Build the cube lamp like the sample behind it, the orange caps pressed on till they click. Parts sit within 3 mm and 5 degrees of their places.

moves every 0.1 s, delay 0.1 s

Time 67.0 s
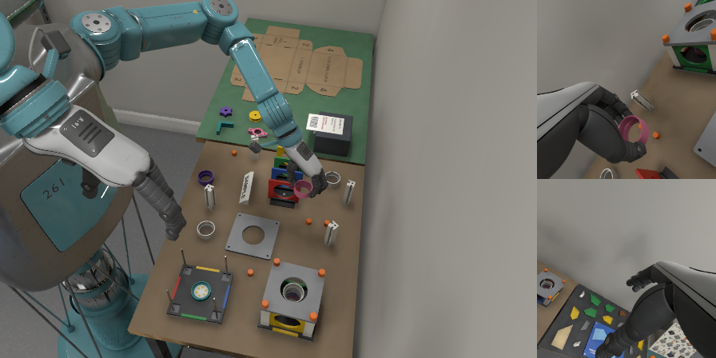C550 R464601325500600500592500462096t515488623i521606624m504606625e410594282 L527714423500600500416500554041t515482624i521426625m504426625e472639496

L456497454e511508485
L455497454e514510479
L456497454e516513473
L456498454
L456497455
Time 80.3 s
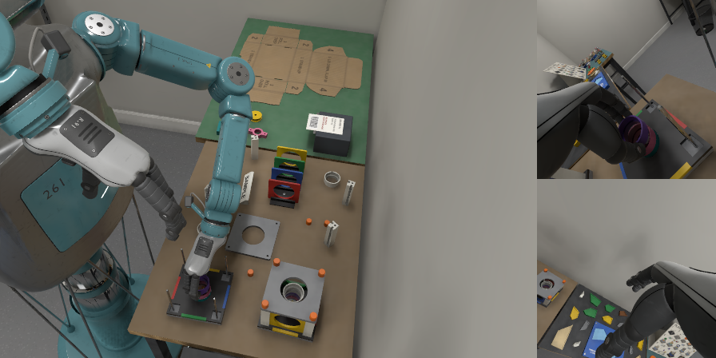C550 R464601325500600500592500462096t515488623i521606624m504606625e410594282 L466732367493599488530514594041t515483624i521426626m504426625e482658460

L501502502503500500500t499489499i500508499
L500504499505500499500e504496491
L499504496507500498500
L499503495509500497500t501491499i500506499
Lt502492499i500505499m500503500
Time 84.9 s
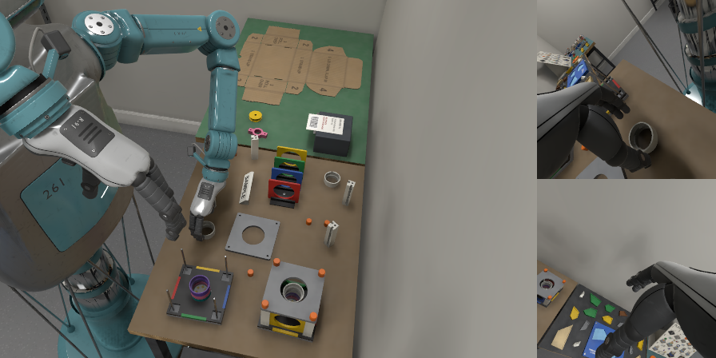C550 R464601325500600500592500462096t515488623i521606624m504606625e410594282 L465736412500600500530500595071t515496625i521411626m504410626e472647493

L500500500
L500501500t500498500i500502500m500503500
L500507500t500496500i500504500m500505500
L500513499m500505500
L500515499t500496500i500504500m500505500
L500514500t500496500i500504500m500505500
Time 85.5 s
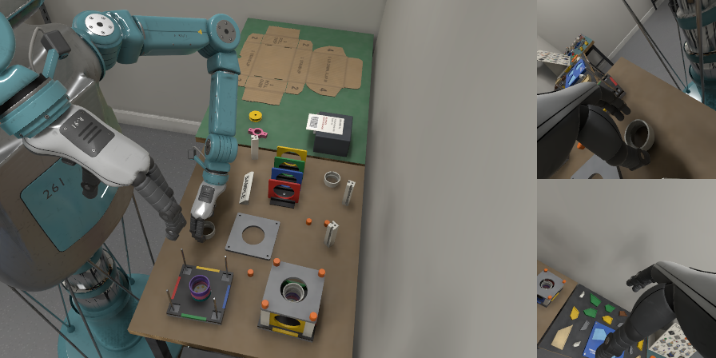C550 R464601325500600500592500462096t515488623i521606624m504606625e410594282 L465740412500600500530500595063t515493625i521414626m504415626e472648492

L500509500t500496500i500504500m500505500
L500505500t500496500i500505500m500505500
Lt500496500i500505500m500506500
L500501500t500496500i500505500m500505500
Lt500496500i500505500m500506500
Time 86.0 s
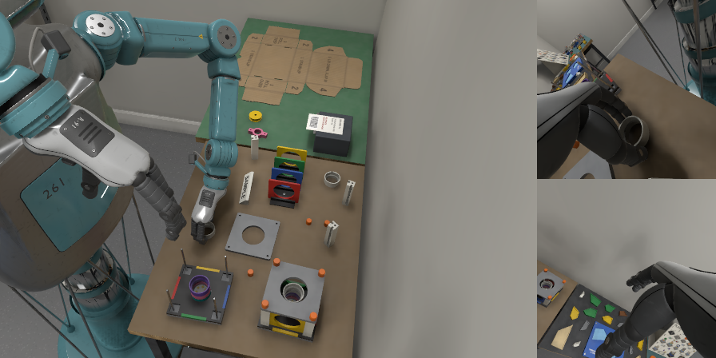C550 R464601325500600500592500462096t515488623i521606624m504606625e410594282 L465744412500600500530500595049t515487625i521422626m504424626e472651490

Lt500496500i500506500m500506500
Lt500496500i500506500m500506500
Lt500501500i500506500m500500499
L500499500t500496499i500502499m500501499
L500493500t500491499i500503499m500502499
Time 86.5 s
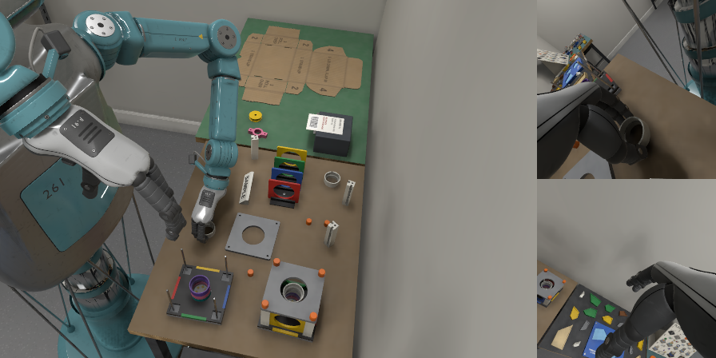C550 R464601325500600500592500462096t515488623i521606624m504606625e410594282 L465744412500600500530500595043t515487625i521428626m504428625e472651490

L500484499t501486498i499505498m500504499e501490505
L500470495t501488499e501485507
L501458490i500507499m500505499e501482507
L502455479
L502457468
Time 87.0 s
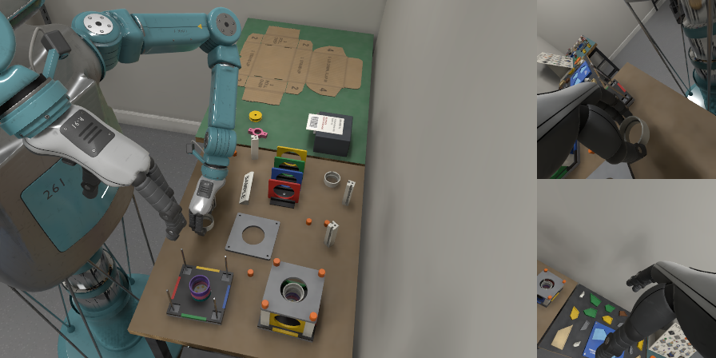C550 R464601325500600500592500462096t515488623i521606624m504606625e410594282 L465729409500600500530500595041t515484624i521428625m504428625e473645493

L502465458500500500500
L503473452
L504481447
L504486446
L503491449e518502452
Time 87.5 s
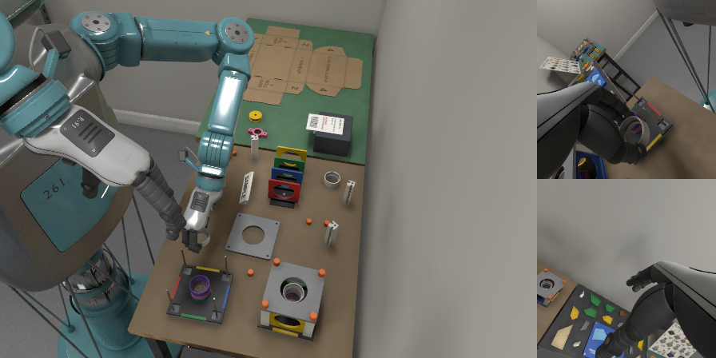C550 R464601325500600500592500462096t515488623i521606624m504606625e410594282 L466714385500600500530500595041t515484625i522428625m504429625e482644478

L503494455
L502498468
L501502481
L500503492
hold
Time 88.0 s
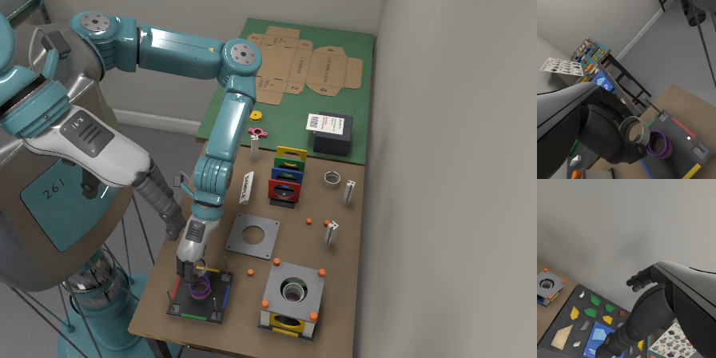C550 R464601325500600500592500462096t515488623i521606624m504606625e410594282 L466712367500600500530500595041t515484625i522428625m504429625e487645458

hold
hold
L500514501494500500500
L501528501490500501500
L501534501491500501500
L501532500495500500500
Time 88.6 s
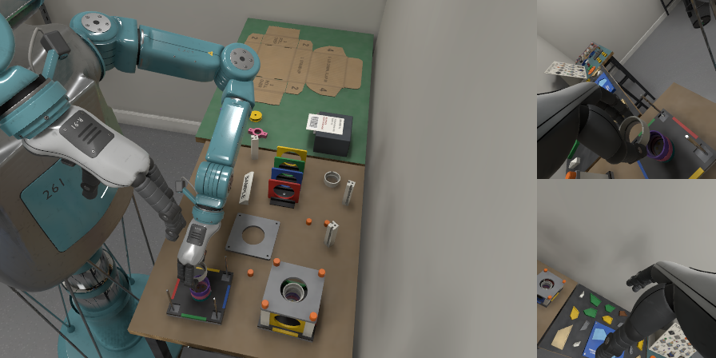C550 R464601325500600500592500462096t515488623i521606624m504606625e410594282 L466718366499600493530507595041t515484625i522428625m504429625e485650460

L500523500
L500511500499500500500
L500504502
L501502503
L500502502503500499500
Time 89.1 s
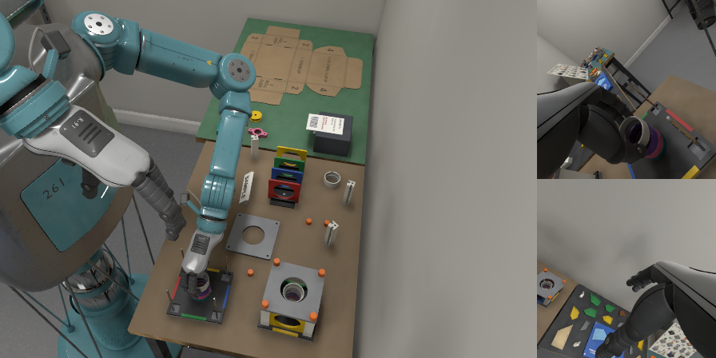C550 R464601325500600500592500462096t515488623i521606624m504606625e410594282 L466728366499599488530512595041t515484625i522428625m504429625e483656460

L500503499506500498500
L500503497508500498500
L500504496508500498500
L500503497505500498500
L499501499
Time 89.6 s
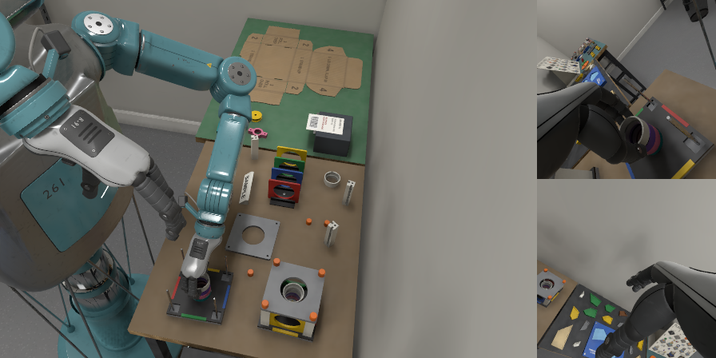C550 R464601325500600500592500462096t515488623i521606624m504606625e410594282 L467730366502600498530502595041t515484625i522428625m504429625e484656456

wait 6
L500501500
hold
hold
Lt501491499i499505499m500504499
L500502500t500497500i500502500m500501500
Lt500501500i500499500m500499500
Lt500501500m500498500
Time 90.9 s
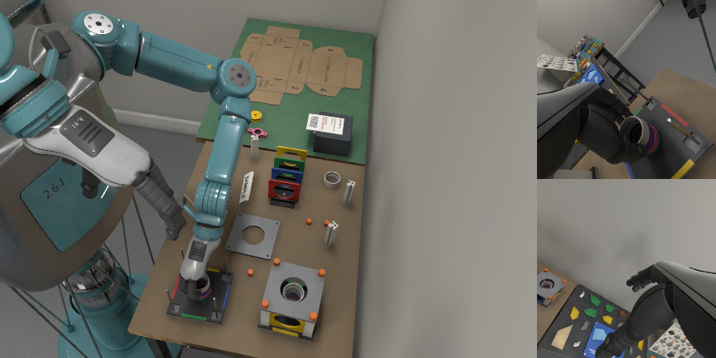C550 R464601325500600500592500462096t515488623i521606624m504606625e410594282 L466730366503600499530500595042t515485625i521428625m504429625e484656455

Lt500502500i500498500m500498500
Lt500502500i500497500m500497500
Lt500505500i500493500m500493500
L500499500t500499500i500497500m500496500
L500492500t500504500i500494500m500493500
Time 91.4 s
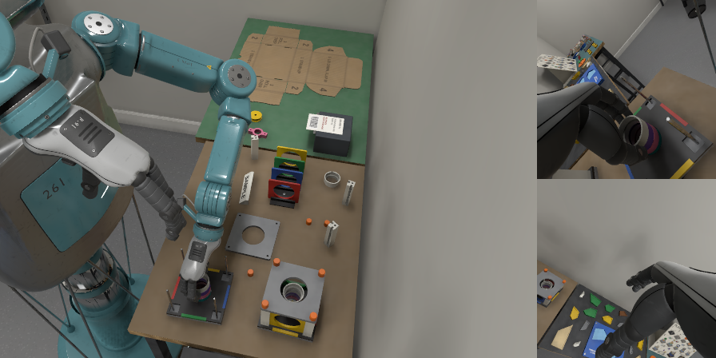C550 R464601325500600500592500462096t515488623i521606624m504606625e410594282 L466731366503600499530500595050t515488625i522423626m504424626e484656455

L501483501500499500500t500508500i500490500m500489500
L508472509500496501500t500508500i499490500e505482513
L517464519500492501500t500504500
L527467531500488500500
L535475540501486500500
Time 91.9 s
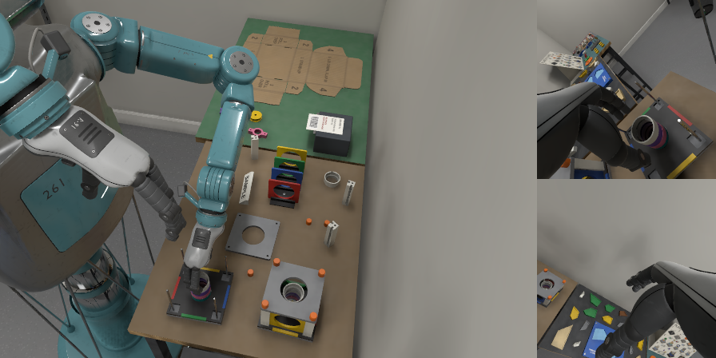C550 R464601325500600500592500462096t515488623i521606624m504606625e410594282 L470720370502600499524500597069t515496625i521411626m504411626e485649461

L539483544501484501500
L540488545500482501500
L540493546500480500500
L541495546500478500500e482487533
L541496546500477500500
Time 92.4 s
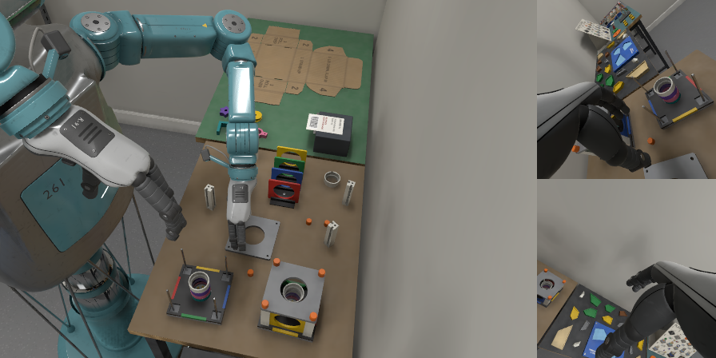C550 R464601325500600500592500462096t515488623i521606624m504606625e410594282 L491710392502600500493500600070t515496625i521411626m504411626e479641484

L542497546500477500500
L541499546500477500500
L541501547500476500500
L541502547500476500500
L541503546500477500500
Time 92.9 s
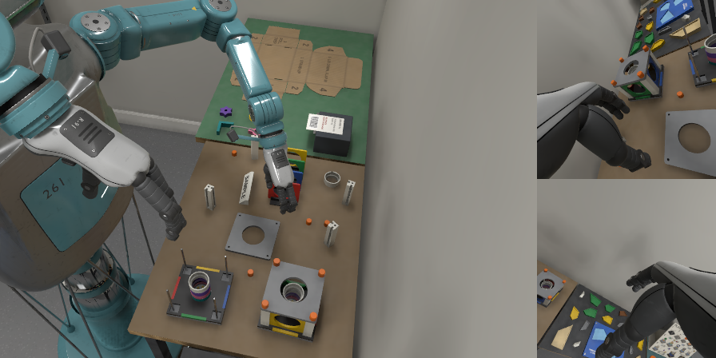C550 R464601325500600500592500462096t515488623i521606624m504606625e410594282 L514709417501600500451500587070t515496625i521411626m504411626e471637498

L541505546500477500500
L541508546501477500500e499499501
L541512546501479500500e503500497
L540515544500480500500
L538522542500481500500
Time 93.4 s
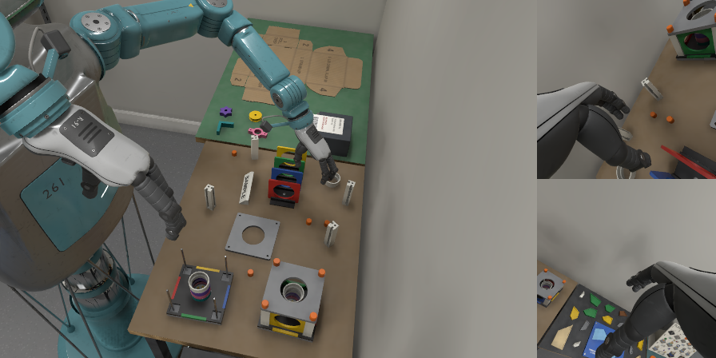C550 R464601325500600500592500462096t515488623i521606624m504606625e410593282 L537713441500600500420500560070t515496625i521411626m504411626e469636500

L535530539500483499500
L528537531500486499500
L521542522500489499500
L512536512501492499500
L505526505501496500500
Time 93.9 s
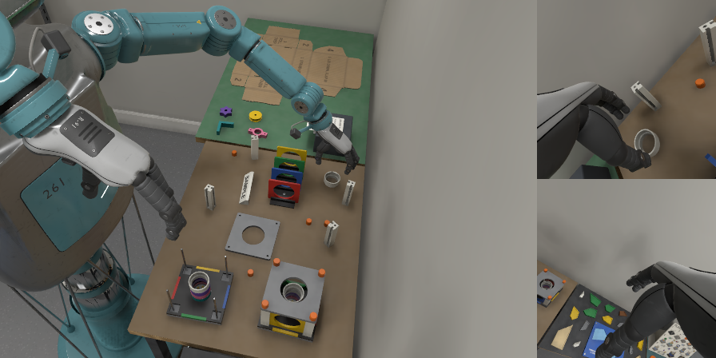C550 R464601325500600500592500462096t515488623i521606624m504606625e410594282 L555729459500600499406500534070t515496625i521411626m504411626e474646490

L501514501
L500505499500499499500
L500501499
L500500499500500500500
hold
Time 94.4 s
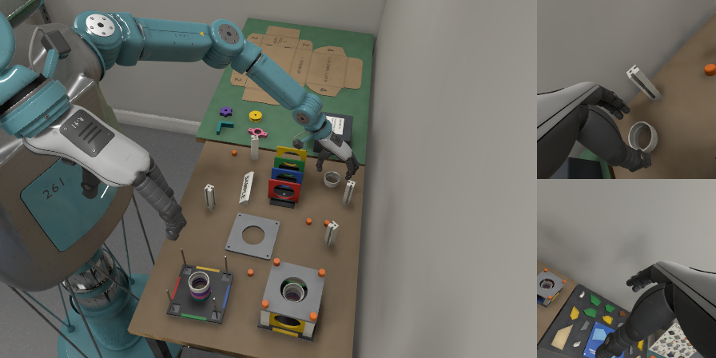C550 R464601325500600500592500462096t515488623i521606624m504606625e410594282 L556736460500600500404500529070t515496625i521411626m504411626e475650486

hold
L500507500m500502500
L500514500t500497500i500504500m500505500
L500516500
L501513500t500497500i500504500m500505500
